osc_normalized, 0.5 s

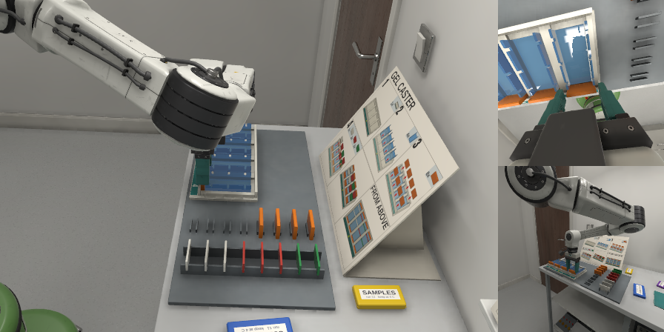R 615 108 66, -1 0 -100, -1 -100 0, 64. Base. Camera 686 -802 707, 3 82 -57, 100 0 5

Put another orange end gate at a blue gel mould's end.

[0.312, -0.326, 0.099, 0.003, -0.013, 0.001, -0.49, 0.000, 0.000, 0.000]
